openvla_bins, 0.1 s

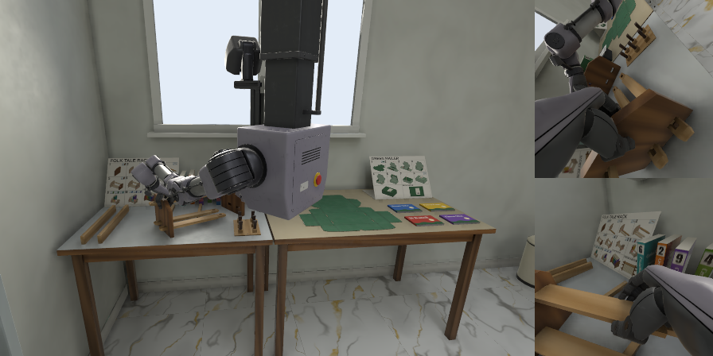R -405 98 1554, -52 84 -12, -60 -26 75, 34, tips 14 22 124, 23 70 125, 5 71 125, -12 43 56, -28 40 51. L -496 137 1375, -27 80 54, -84 7 -53, 12, tips 15 -29 124, 21 -57 125, 5 -55 125, -11 -53 122, -29 -52 109. Base. Camera 1438, 2 -96 -28

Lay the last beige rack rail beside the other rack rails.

128 128 128 128 128 128 52 126 109 135 128 137 131 128 136 131 128 128 128 128 128 128 128 128 128 128 128 128 0 128 128 128 128 128 128 128 128 128 128 128 128 128 128 128 128 128 128
